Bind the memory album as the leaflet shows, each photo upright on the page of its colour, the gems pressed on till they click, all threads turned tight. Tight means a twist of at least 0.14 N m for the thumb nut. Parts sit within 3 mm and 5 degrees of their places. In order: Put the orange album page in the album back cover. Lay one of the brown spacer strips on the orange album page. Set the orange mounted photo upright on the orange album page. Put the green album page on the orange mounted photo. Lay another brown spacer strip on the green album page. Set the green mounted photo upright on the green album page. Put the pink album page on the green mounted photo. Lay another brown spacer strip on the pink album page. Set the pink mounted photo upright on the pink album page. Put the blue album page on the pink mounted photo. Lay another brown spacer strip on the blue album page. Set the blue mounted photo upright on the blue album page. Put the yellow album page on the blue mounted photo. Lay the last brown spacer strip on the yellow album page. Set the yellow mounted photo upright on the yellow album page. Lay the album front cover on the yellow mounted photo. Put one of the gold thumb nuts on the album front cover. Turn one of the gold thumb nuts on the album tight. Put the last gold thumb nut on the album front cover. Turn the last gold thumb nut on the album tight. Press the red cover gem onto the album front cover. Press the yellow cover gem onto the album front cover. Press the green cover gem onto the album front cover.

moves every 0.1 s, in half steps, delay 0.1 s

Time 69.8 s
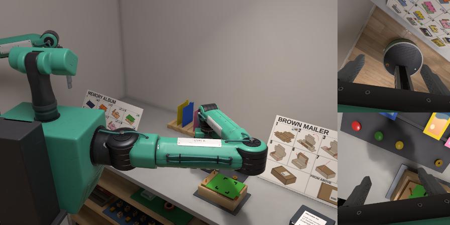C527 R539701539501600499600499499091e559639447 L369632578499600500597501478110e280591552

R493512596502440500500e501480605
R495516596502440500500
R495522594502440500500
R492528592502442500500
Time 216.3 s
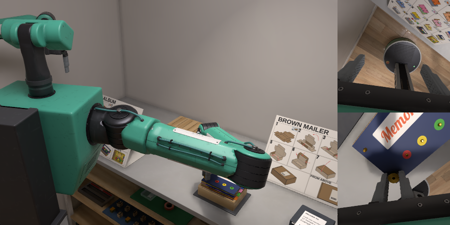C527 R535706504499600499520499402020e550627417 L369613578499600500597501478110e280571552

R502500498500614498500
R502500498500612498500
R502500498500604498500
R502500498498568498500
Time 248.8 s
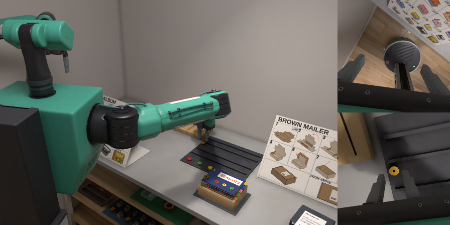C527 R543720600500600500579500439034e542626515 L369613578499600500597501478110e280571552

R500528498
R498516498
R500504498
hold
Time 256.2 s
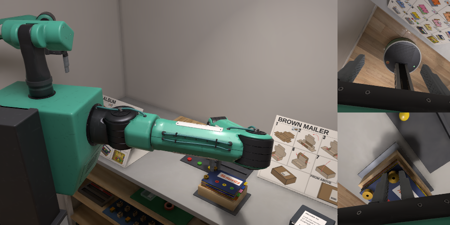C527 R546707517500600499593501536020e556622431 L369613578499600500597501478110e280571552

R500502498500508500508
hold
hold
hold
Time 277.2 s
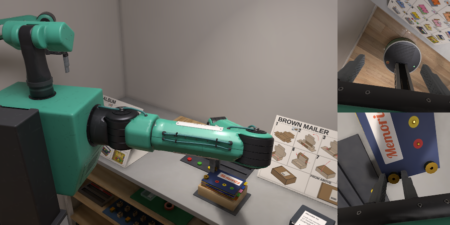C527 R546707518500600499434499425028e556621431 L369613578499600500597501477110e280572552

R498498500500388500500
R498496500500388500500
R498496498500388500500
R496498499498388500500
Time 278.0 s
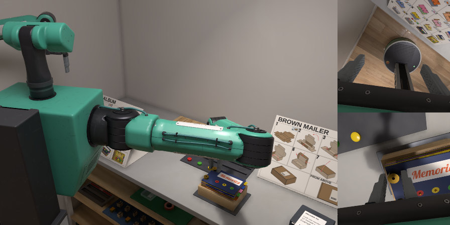C527 R546707518500600498581499441028e556621431 L369613578499600500597501478110e280572552

R500496500500388500500
R498498498498388500500
R498498498498390500500
R498498498500388502500
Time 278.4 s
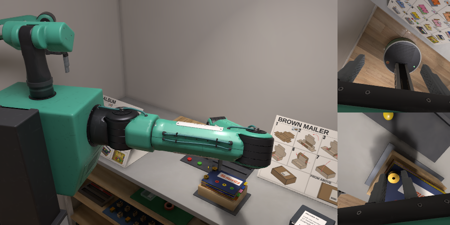C527 R546707518500600498598500520028e556621431 L369613578499600500597501478110e280572552

R498498498500388502500
R498498498500388500500
R498498498500398500500e500506502 Le503500504
R498496500500434500500
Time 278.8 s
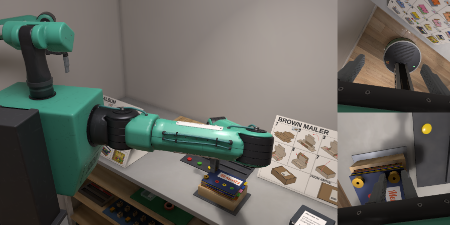C527 R546707518500600499552501585028e556621431 L369613578499600500597501478110e280572552

R500496500500484500484
R497500496500542500500
R498498498500588500500
R498498498500608500500
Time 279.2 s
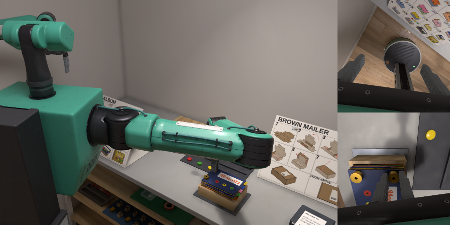C527 R546707518500600499555501583020e556622431 L369613578499600500597501478110e280572552

R498498498502610498500
R498498498502612498500
R498498498502612500500
R500498498502612498500
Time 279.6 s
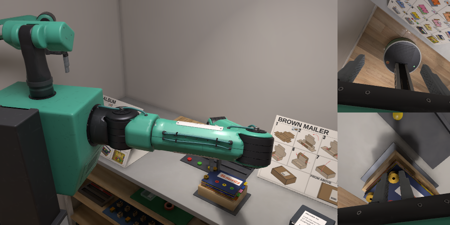C527 R546707518500600498599500516020e556621431 L369613578499600500597501478110e280572552

R500498498500612498500e498504502
R498498498500612498500
R498498498500612498500
R500498498500612498500
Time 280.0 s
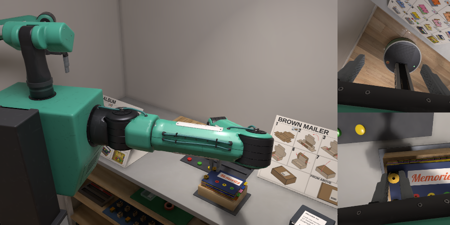C527 R546707518500600499579499438020e556622431 L369613578499600500597501478110e280572552

R500498498500612498500
R500498498500610498500
R500498498500610498500e500506502 Le503500504
R500498498500612498500 Le502494500
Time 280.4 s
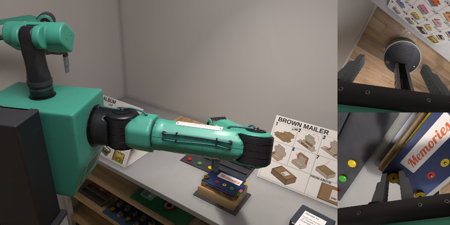C527 R546707518499600499508499400020e556621431 L369613578499600500597501478110e280572552

R500498498500612498500
R500498498500612498500
R500498498500604498500
R500498498500566498500
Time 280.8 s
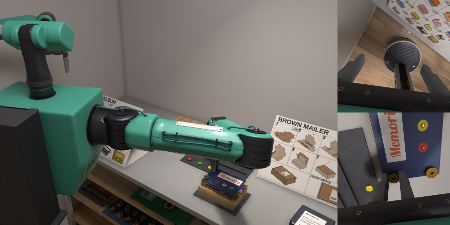C527 R546707518500600499432499427020e556622431 L369613578499600500597501478110e280572552

R500498498500516498510
R500496498500458500508
R498496498500412500500
R498498498500392500500e498504502
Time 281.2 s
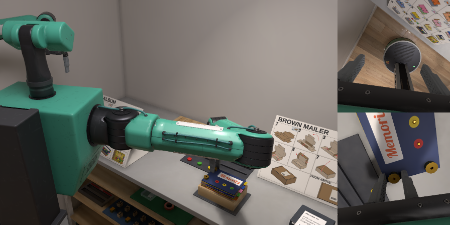C527 R546707518500600499435499424028e556621431 L369613578499600500597501477110e280572552

R496498499500388500500
R498498498500390500500
R498498498500390500500
R498498500500388500500
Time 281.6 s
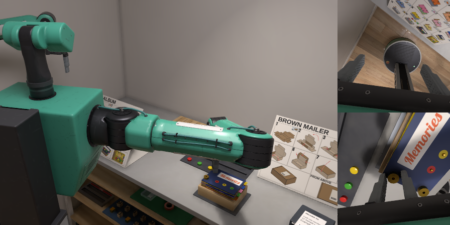C527 R546707518500600499511499401028e556622431 L369613578499600500597501478110e280572552

R498498498500388500500
R498496498500388500500
R498496498498388500500e500506502 Le503500504
R498498498498390500500
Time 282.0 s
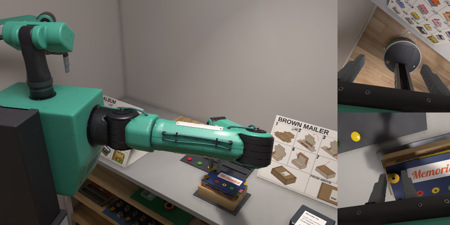C527 R546707518500600499581499441028e556621431 L369613578499600500597501478110e280572552

R500498500500390500500
R498500498500388500500
R498498498500388502500
R498496498500388502500
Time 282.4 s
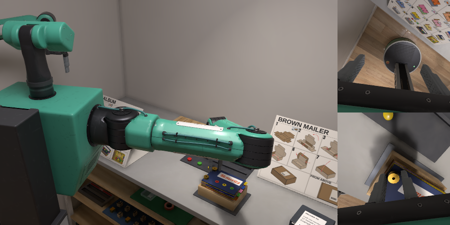C527 R546707518500600499598500520028e556622431 L369613578499600500597501478110e280572552

R498498498500390500500
R498498498500388500500
R498498498498396500500
R500496498500436500500
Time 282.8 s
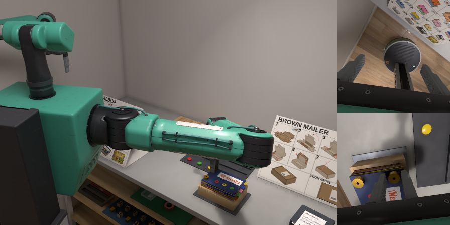C527 R546707518500600499552501585028e556621431 L369613578499600500597501478110e280572552

R498498498500476500500
R498498498
hold
R498498498500508500484
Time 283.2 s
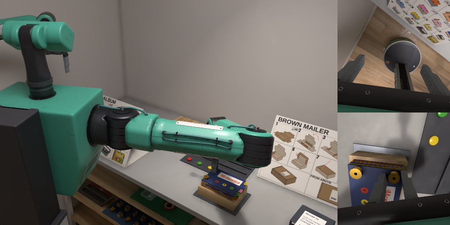C527 R546707518500600499535501594028e556621431 L369613578499600500597501478110e280572552

R498498498500546500500e500508502 Le500500502
R498498498500588500500
R498496498502608498500
R498498498500610498500
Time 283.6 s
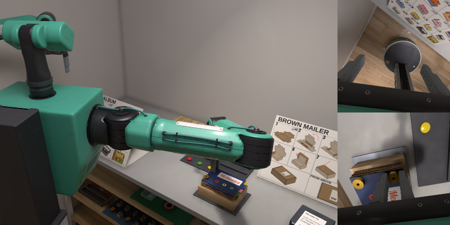C527 R546707518500600499571501570020e556622431 L369613578499600500597501478110e280572552

R498498498500612500500
R498498498502612498500
R498496498502610498500
R500496498502612498500
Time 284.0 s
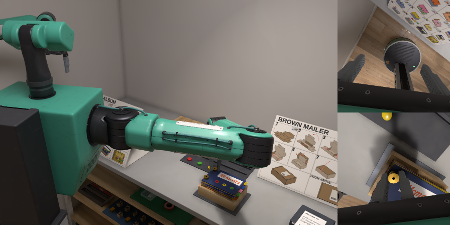C527 R546707518500600498600500496020e556621431 L369613578499600500597501478110e280572552

R500498498500612498500e498504502
R498498498500612498500
R498496498500612498500
R500496498502610498500
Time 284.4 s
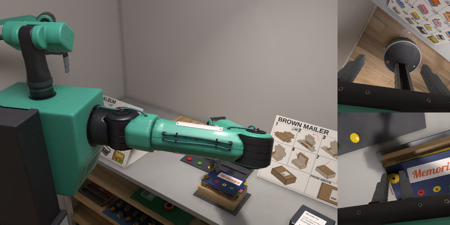C527 R546707518500600498564499423020e556622431 L369613578499600500597501478110e280572552

R500496498500610498500
R500498498500608498500
R498498498500582500500
R498498498500486500500
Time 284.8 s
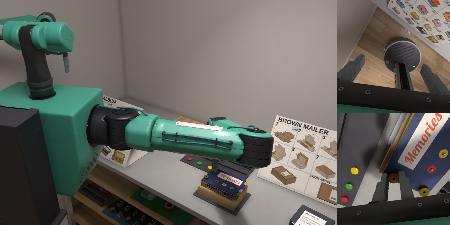C527 R546707518500600499492499400020e556621431 L369613578499600500597501478110e280572552

hold
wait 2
R500498498500500500490
R500498498500502500500
R498498498500522500500
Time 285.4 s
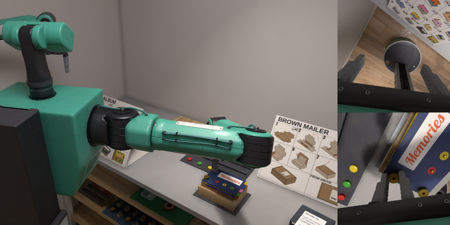C527 R546707518500600499505499400020e556621431 L369613578499600500597501478110e280572552

R498498498500548500500
R498498498500562500500
R498498498500564498500
R498498498500564498500
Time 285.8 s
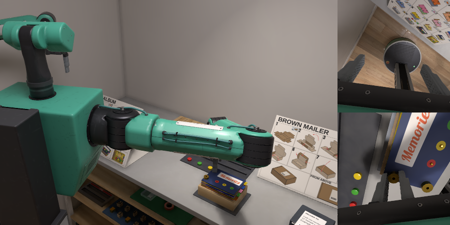C527 R546707518500600499477499403020e556621431 L369613578499600500597501478110e280572552

R498498498500562500500
R498498498500542500500
R498498498500518500500
hold
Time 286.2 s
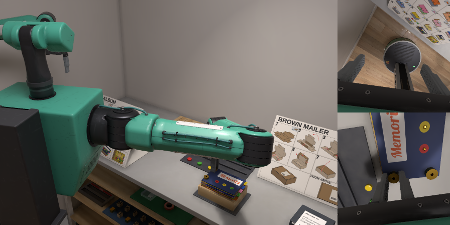C527 R546707518500600499441499419020e556621432 L369613578499600500597501478110e280572552

hold
R498498498500502500510
hold
hold
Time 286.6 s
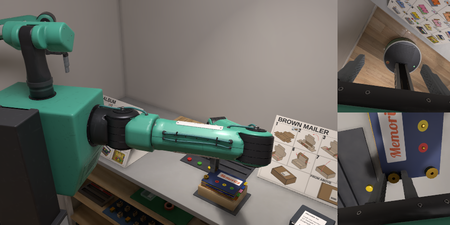C527 R546707518500600499440499420030e556621432 L369613578499600500597501478110e280572552

hold
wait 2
R498486500
R495476505502496500508
R485468523502488500500
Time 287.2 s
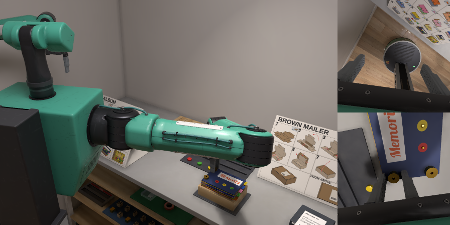C527 R546706518500600499440499420030e556621431 L369613578499600500597501478110e280572552

R476466542500480500500
R468476566500474500500
R462490579500474500500
R457502584500476500500
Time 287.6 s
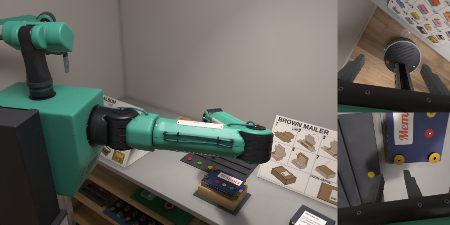C527 R542700527500600499451499413038e558621439 L369613578499600500597501478110e280572552

R457512584502480500500e512504601
R456520580502484500500e504504605
R456526580502484500500e500506601
R457536576502482500500
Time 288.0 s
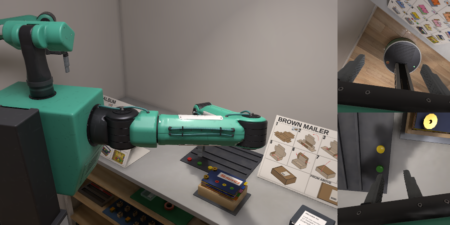C527 R533703545500600499465499406038e560623460 L369613578499600500597501477110e280572552

R461540573502478500500
R467544560500478500500
R475544546502480500500
R486534525502488500500
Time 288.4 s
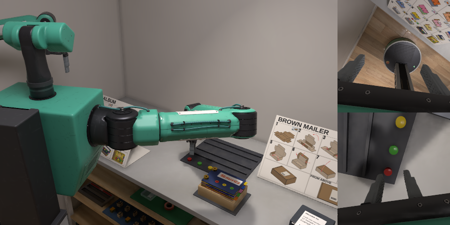C527 R524712560500600499479499402038e558626479 L369613578499600500597501477110e280572552

R493522509502494500500
hold
hold
hold
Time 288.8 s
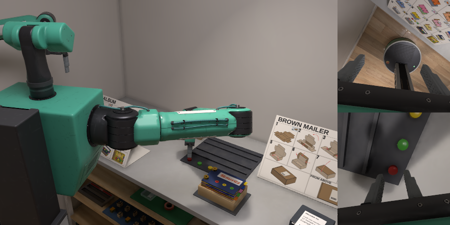C527 R523718564500600500485500401038e556628484 L369613578499600500597501477110e280572552

R498498500
R498500500500500500496
R498508498
R498518498
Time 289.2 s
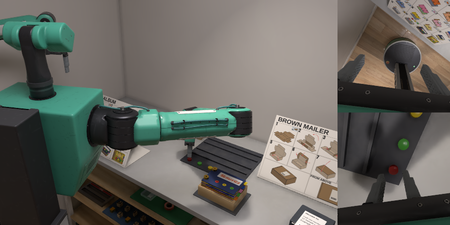C527 R522718564500600500485500401034e556628484 L369613578499600500597501478110e280572552

R498528500
R496532501
R498524500
R500514498
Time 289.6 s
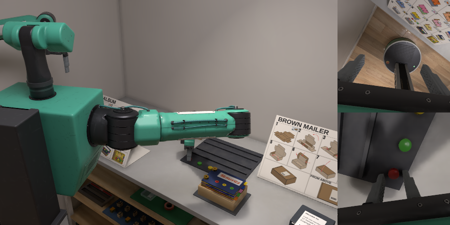C527 R522724564500600500485500401034e556631486 L369613578499600500597501478110e280572552

hold
R498500498
R498498500500500500466
hold
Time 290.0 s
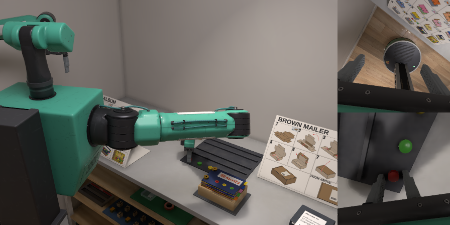C527 R522726564500600500485500401034e555631486 L369613578499600500597501478110e280572552

hold
hold
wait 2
R499486496
R501474492
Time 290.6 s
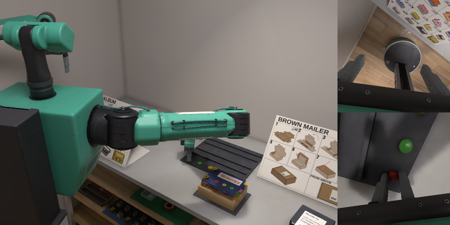C527 R522726564500600500485500401021e555631486 L369613578499600500597501478110e280572552

R505456479
R512444462500502500500e512470460
R519440440500506500500e514468437
R525442425500510500500e513480417
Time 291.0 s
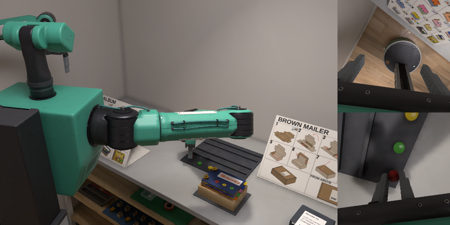C527 R524718560500600500485500401021e557627480 L369613578499600500597501477110e280572552

R527446417500514500500e511484403
R529452414498516500500
R531454412498518500500
R530456410498520500500
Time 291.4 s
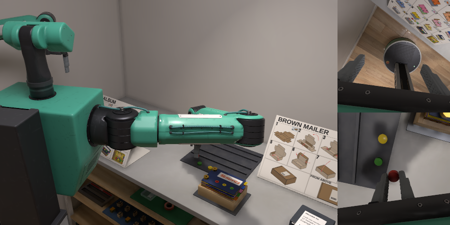C527 R530706543500600501476500403021e560623460 L369613578499600500597501478110e280572552

R530460408498522500500
R532464406498524498500
R532468408500524498500
R532474406498524500500
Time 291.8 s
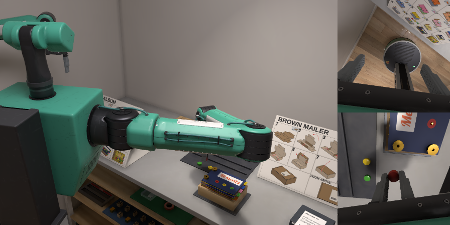C527 R537698524500600500460500408021e557621436 L369613578499600500597501478110e280572552

R530480408498526500500e464498402
R529488412498526500500e462502411
R522500432500522500500e470500436
R513508453500516500500e482498460
